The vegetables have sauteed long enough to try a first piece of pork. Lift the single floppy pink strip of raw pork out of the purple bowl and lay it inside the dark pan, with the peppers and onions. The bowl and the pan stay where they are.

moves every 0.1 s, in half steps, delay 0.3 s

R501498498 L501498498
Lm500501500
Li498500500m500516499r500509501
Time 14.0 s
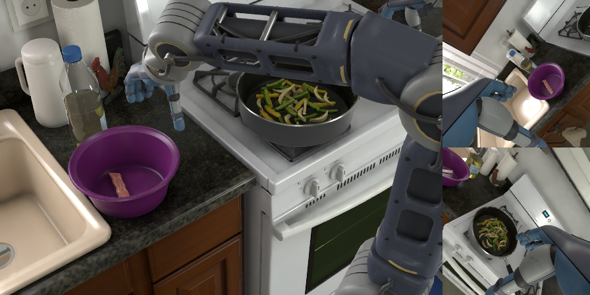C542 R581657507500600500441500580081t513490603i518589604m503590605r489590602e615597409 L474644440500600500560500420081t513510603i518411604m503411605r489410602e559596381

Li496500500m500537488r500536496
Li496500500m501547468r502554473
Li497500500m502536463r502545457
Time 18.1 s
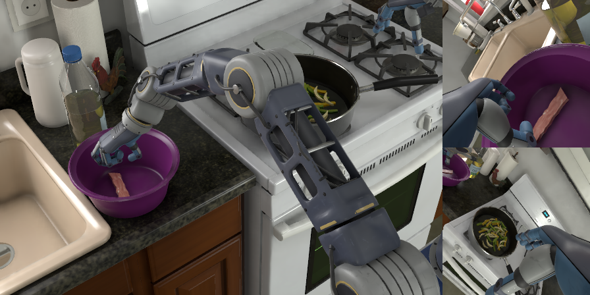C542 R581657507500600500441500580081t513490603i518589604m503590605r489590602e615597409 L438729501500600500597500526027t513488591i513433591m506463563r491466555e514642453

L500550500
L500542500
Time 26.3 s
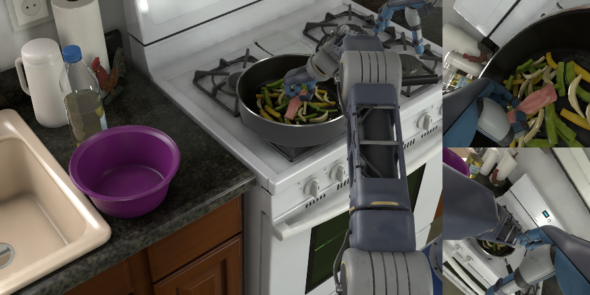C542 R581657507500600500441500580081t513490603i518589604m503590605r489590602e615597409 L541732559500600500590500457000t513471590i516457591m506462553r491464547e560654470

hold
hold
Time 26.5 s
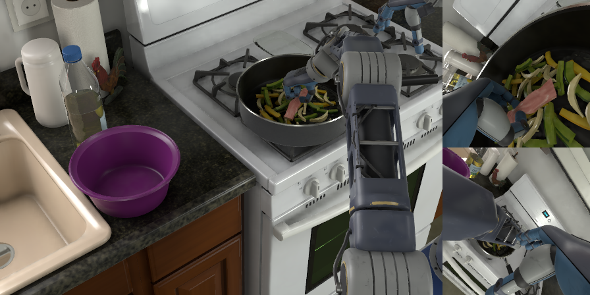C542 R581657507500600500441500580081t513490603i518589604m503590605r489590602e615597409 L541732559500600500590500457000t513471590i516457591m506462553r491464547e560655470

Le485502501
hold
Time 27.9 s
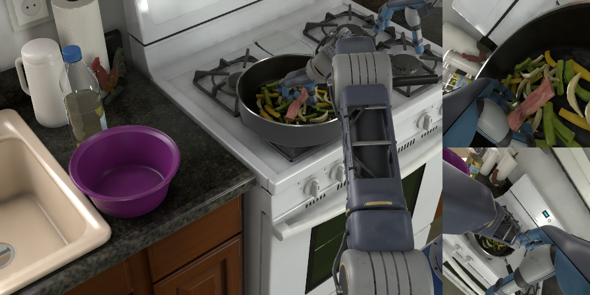C542 R581657507500600500441500580081t513490603i518589604m503590605r489590602e615597409 L541733559500600500590500457030t512490591i513431591m506464562r491466555e557655470

L501440498
L499432497
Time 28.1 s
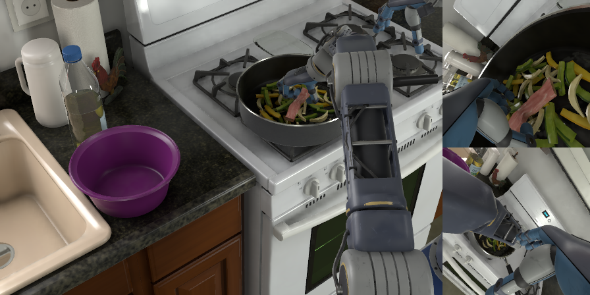C542 R581657507500600500441500580081t513490603i518589604m503590605r489590602e615597409 L541730559500600500590500457030t513490591i513431591m506464562r491466555e557653469

L496420492
L489412484
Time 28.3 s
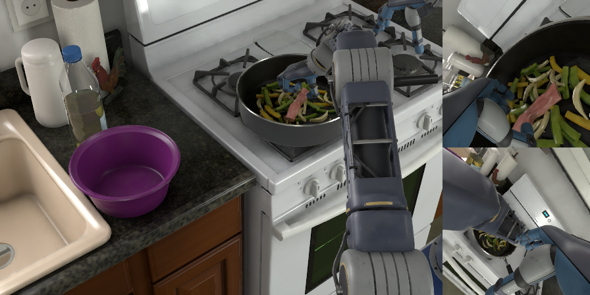C542 R581657507500600500441500580081t513490603i518589604m503590605r489590602e615597409 L541726559500600501590500457030t513490591i513431591m506464562r491466555e557652469

L478410472
L467416460
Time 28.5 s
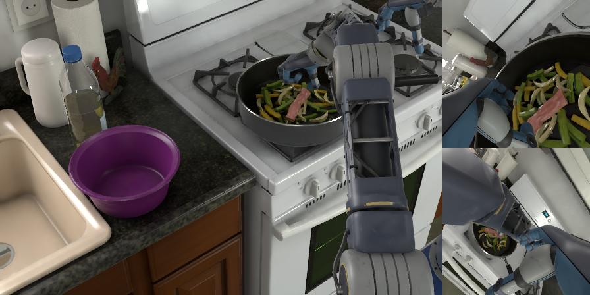C542 R581657507500600500441500580081t513490603i518589604m503590605r489590602e615597409 L541719559500600501590500457030t513490591i513431591m506464562r491466555e556649467

L459428451
L455446445
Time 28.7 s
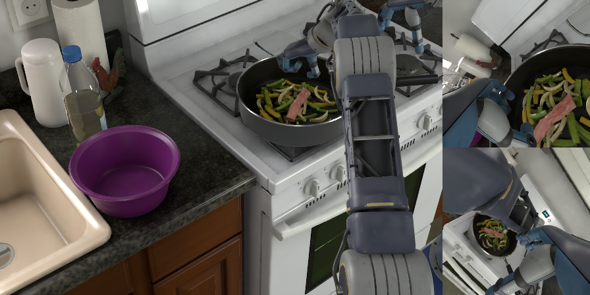C542 R581657507500600500441500580081t513490603i518589604m503590605r489590602e615597409 L540710557500600501590500457030t513490591i513431591m506464562r491466555e556643465

L455462445
L461476452
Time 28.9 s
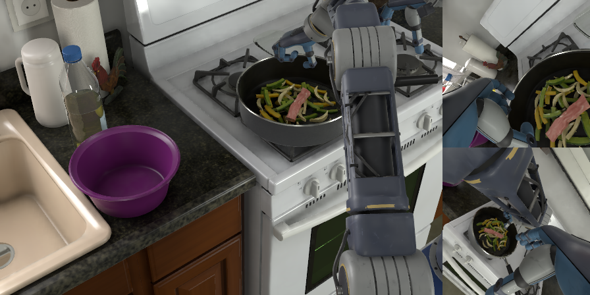C542 R581657507500600500441500580081t513490603i518589604m503590605r489590602e615597409 L536700553500600501590500457030t513490591i513431591m506464562r491466555e554636460

L473486466e481474475
hold
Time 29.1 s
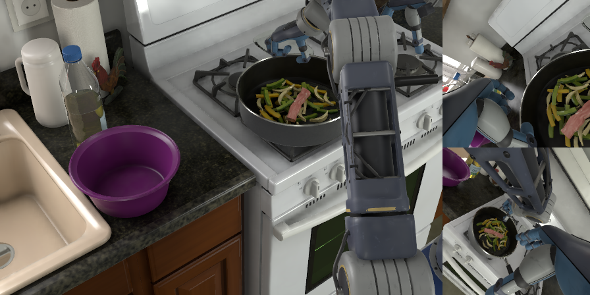C542 R581657507500600500441500580081t513490603i518589604m503590605r489590602e615597409 L531694548500600501590500457030t513490591i513431591m506464562r491466555e551628455

L499496496
hold
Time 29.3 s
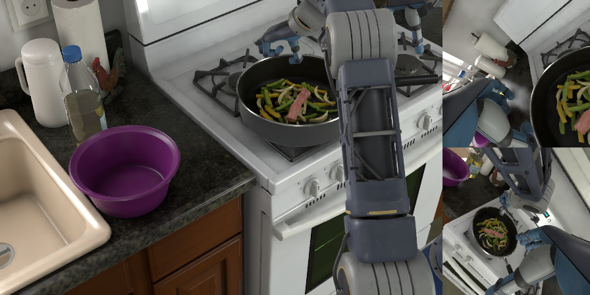C542 R581657507500600500441500580081t513490603i518589604m503590605r489590602e615597409 L527692543500600501590500457030t513490591i513431591m506464562r491466555e549623450

hold
L501498498
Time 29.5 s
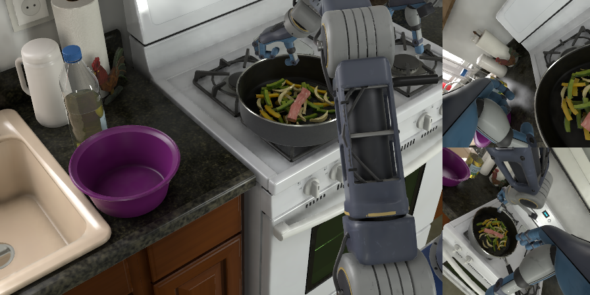C542 R581657507500600500441500580081t513490603i518589604m503590605r489590602e615597409 L525691541500600501590500457030t513490591i513431591m506464562r491466555e548622449

hold
hold
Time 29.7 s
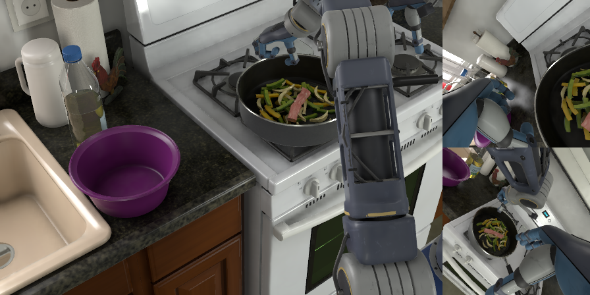C542 R581657507500600500441500580081t513490603i518589604m503590605r489590602e615597409 L525691541500600500590500457030t513490591i513431591m506464562r491466555e548622449

hold
hold
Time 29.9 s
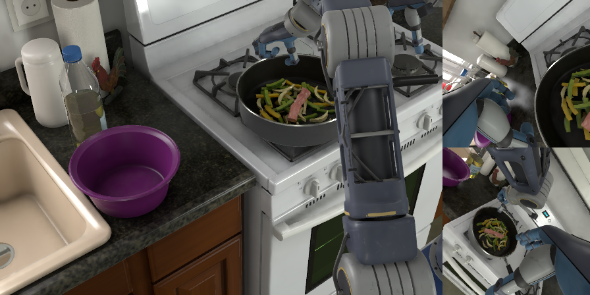C542 R581657507500600500441500580081t513490603i518589604m503590605r489590602e615597409 L525691541500600500590500457030t513490591i513431591m506464562r491466555e548622449

hold
hold
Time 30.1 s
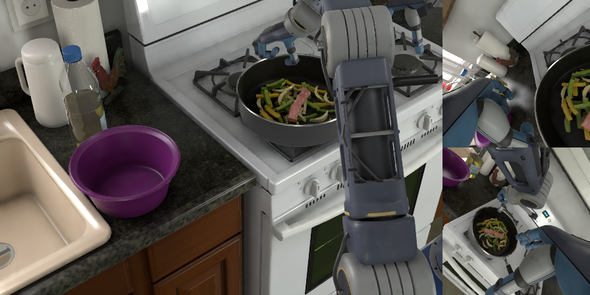C542 R581657507500600500441500580081t513490603i518589604m503590605r489590602e615597409 L525691541500600500590500457030t513490591i513431591m506464562r491466555e548622449

hold
hold
